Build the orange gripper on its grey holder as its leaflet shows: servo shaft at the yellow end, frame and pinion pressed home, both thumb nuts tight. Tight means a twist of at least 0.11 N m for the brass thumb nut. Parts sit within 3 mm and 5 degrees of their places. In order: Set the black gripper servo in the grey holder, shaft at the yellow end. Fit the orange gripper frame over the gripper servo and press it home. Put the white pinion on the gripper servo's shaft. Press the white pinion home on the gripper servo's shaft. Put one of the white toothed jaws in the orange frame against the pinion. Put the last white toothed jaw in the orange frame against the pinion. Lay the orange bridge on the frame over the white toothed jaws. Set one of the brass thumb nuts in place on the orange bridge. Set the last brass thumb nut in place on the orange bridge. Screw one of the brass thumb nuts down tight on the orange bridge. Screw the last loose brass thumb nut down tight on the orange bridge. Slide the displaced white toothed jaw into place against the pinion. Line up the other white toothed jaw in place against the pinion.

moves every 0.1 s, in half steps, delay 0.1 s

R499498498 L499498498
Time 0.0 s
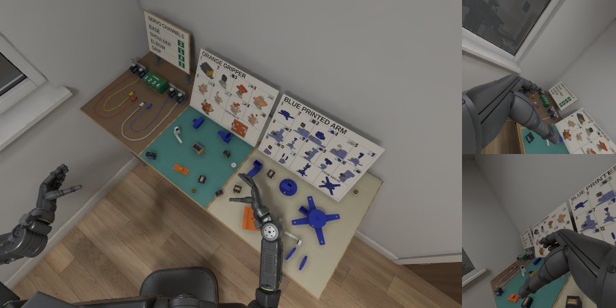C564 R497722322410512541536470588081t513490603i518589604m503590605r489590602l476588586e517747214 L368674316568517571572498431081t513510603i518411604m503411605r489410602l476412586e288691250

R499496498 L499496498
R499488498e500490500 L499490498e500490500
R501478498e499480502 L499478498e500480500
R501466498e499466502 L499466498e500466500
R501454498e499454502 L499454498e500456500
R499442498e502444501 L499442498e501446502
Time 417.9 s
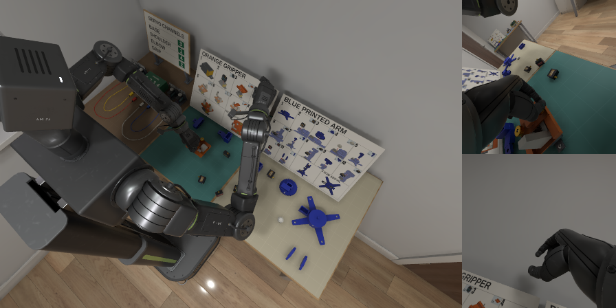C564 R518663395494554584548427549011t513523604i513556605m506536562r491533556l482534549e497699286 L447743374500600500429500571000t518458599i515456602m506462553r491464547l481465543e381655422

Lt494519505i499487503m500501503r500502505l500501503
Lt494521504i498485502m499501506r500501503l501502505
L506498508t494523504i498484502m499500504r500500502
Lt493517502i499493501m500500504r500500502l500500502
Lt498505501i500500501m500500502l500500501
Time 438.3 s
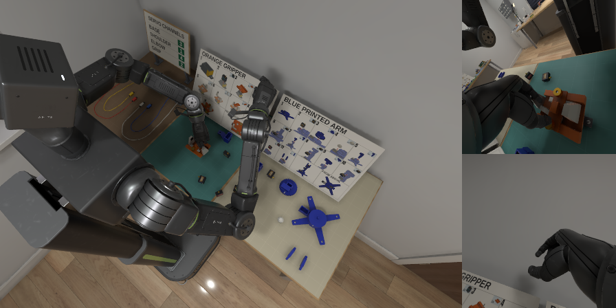C564 R518664395494554584548427550011t513523604i513556605m506536562r491533556l482534549e497699286 L457739381500600499478501598017t512483605i513444605m505463562r492466555l482467550e391661419

hold
hold
L498480499
L499462498500498500500
L502448492500484500500
L507448483502466501500
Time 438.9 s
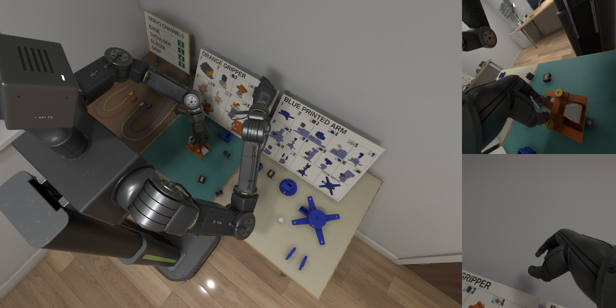C564 R518664395494554584548427550011t513523604i513556605m506536562r491533556l482534549e497699286 L457736380500600499478501598012t513478604i513444605m505463562r492466555l482467550e390660419

L512456474502446501500e487458515
L516468467502432501500e496450513
L516478465500432500500e504454509
L515484469499438498500e515452504
L511490476499452498500
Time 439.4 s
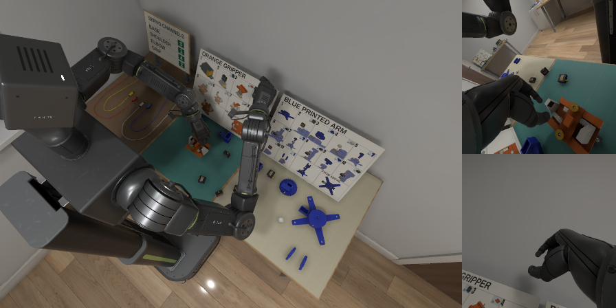C564 R518664395494554584548427550011t513523604i513556605m506536562r491533556l482534549e497699286 L459729376499600501447498585012t513478604i513444605m505463562r492466555l482467550e389651422

L507492483498468499500
L501494488498482499500
hold
hold
hold
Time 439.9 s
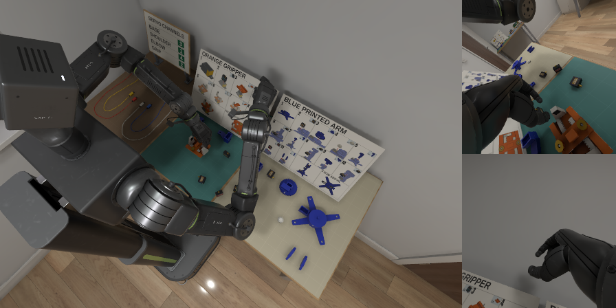C564 R518664395494554584548427550011t513523604i513556605m506536562r491533556l482534549e497699286 L461727373500600500429500570012t513478604i513444605m505463562r492466555l482467550e391645422

L498500499
hold
hold
hold
L499512498500502500500
L499526496500504500500
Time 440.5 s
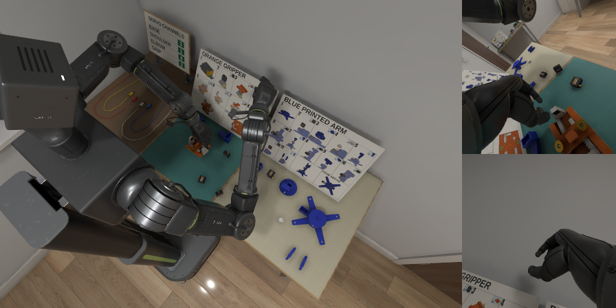C564 R518664395494554584548427550011t513523604i513556605m506536562r491533556l482534549e497699286 L461727373500600500429500570012t513478604i513444605m505463562r492466555l482467550e391645422

L500542494500506500500
L500550494
L499550496
L499544498
L498536499
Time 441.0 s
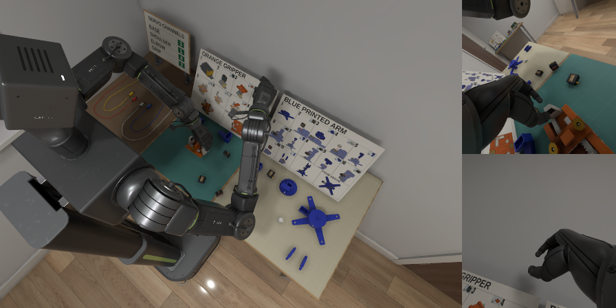C564 R518664395494554584548427550011t513523604i513556605m506536562r491533556l482534549e497699286 L462735373500600500431500572012t513478604i513444605m505463562r492466555l482467550e393651421

L498526499e508514494
L499516498
hold
L498502499
hold
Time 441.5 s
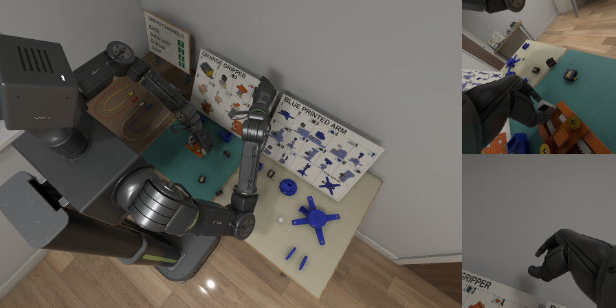C564 R518664395494554584548427550011t513523604i513556605m506536562r491533556l482534549e497699286 L462740372500600500431500572012t513478604i513444605m505463562r492466555l482467550e394654420

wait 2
Lt500499500i500502500
Lt500496500i501505500
hold
Lt500496500i501505500
Lt500496500i500505500
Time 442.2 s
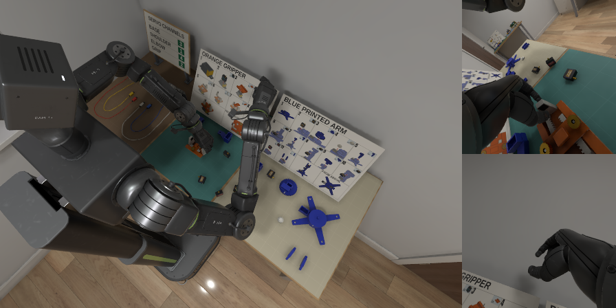C564 R518664395494554584548427550011t513523604i513556605m506536562r491533556l482534549e497699286 L462740373500600500431500572007t513475604i513447605m505463562r492466555l482467550e394654420

Lt500496500
Lt500496500i500505500
Lt500499500i500502500
Lt500495498i501506498m500500499r500500499
Lt500493498i501508497m500500497r500500497l500500498
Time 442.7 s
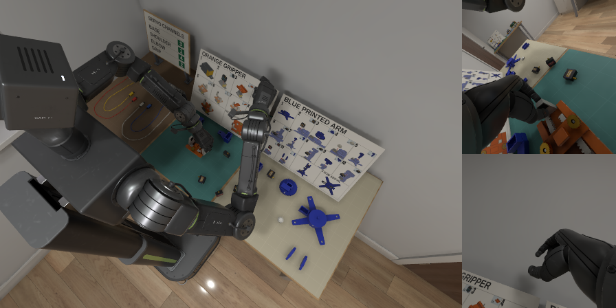C564 R518664395494554584548427550011t513523604i513556605m506536562r491533556l482534549e497699286 L462740373500600500431500572002t513472605i513452606m505463562r492466555l482467550e394654420

Lt500491497i501508497
Lm500500497
Lm500500497r500500498l500500498
Lt501492498r500500498
hold
Lm500500497r500500498l501499498
hold
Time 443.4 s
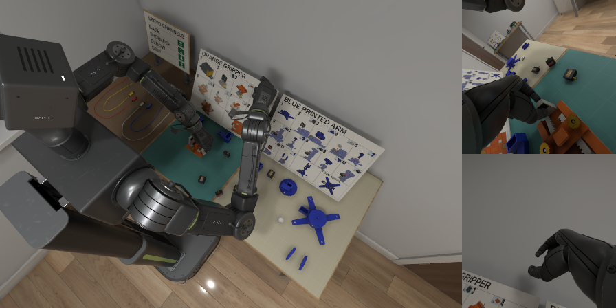C564 R518664395494554584548427550011t513523604i513556605m506536562r491533556l482534549e497699286 L462740373500600500431500572001t513471604i513453605m505463557r492466551l482467546e394654420

hold
L498498499500498500500r500499499l500499499
L500498500500494500500
L501498502500490500500
L503498503500484500500
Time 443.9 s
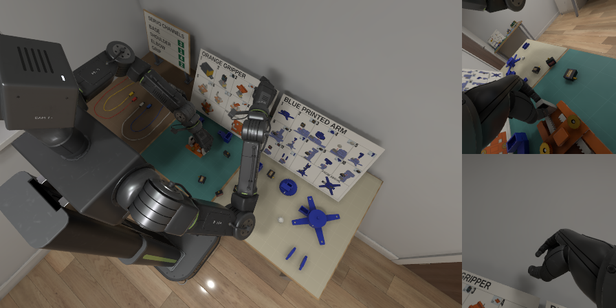C564 R518664395494554584548427550011t513523604i513556605m506536562r491533556l482534549e497699286 L462740373500600500430500572001t513471604i513453605m505463555r492465549l482465544e394654420

L503498505500482500500
L503498503500484500500
L503498503500486500500
L501498502501490498500
L497498503501492498500
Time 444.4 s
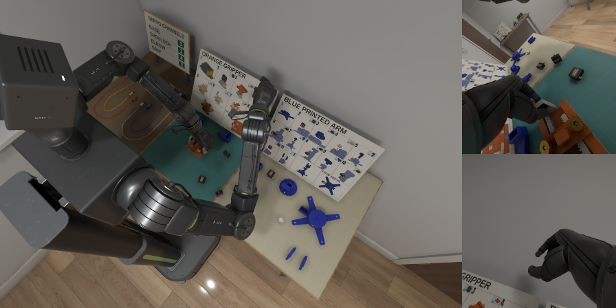C564 R518664395494554584548427550011t513523604i513556605m506536562r491533556l482534549e497699286 L463740374499600500423500564001t513471604i513453605m505463555r492465549l482465544e393654420

L493498504
L490498505500498500500
L488500505
L490500507
L490502505
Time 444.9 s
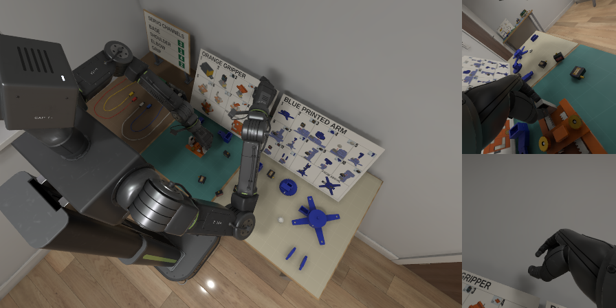C564 R518664395494554584548427550011t513523604i513556605m506536562r491533556l482534549e497699286 L462740375500600500421500561001t513471604i513453605m505463555r492465549l482465544e391654420

hold
hold
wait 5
L496498499
hold
L496498501
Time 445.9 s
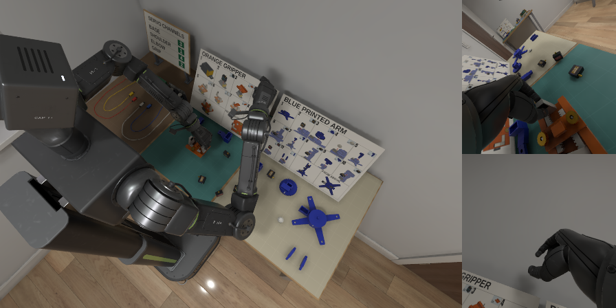C564 R518664395494554584548427550011t513523604i513556605m506536562r491533556l482534549e497699286 L461740376500600500421500561000t513471604i513453605m505463555r492465549l482465544e391654421

hold
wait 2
Lt501494498i501506498r500499499
Lt500498499i500502499r500500499
Lt500501500i500499500r500501500
Lt500501500i500499500r500501501
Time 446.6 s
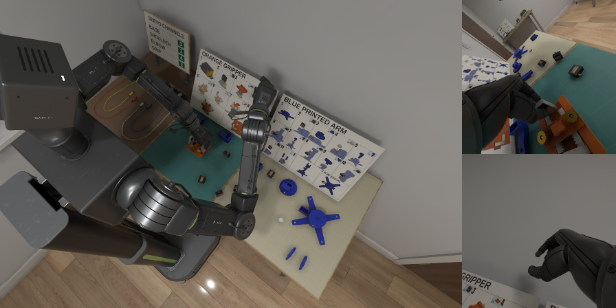C564 R518664395494554584548427550011t513523604i513556605m506536562r491533556l482534549e497699286 L461740376500600500421500561002t513472604i513452605m505463555r492465548l482465544e390654421

Lt500502500i500498500
Lt500502500i500498500
Lt500505500i499493500m500500501r500500501l500500501
Lt500504500i499494500m500500504r500500503l500501503
Lt500502500
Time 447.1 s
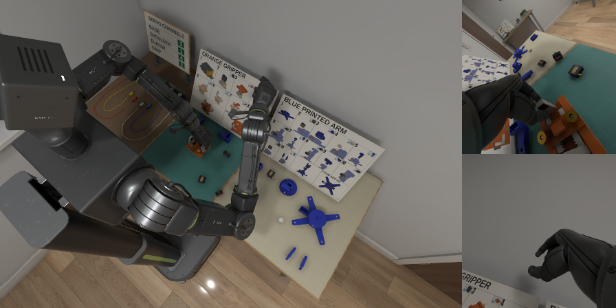C564 R518664395494554584548427550011t513523604i513556605m506536562r491533556l482534549e497699286 L461740376500600500421500561008t513476605i513447605m505463555r492466550l482465545e390654421

Lm500500503r500500503l500500502
Lm500500502r500500503l500501502
Lm500500502r500500502l500501503
Lm500500502r500500502
Lm500500502
Lm500500502
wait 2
L497480497e503482503
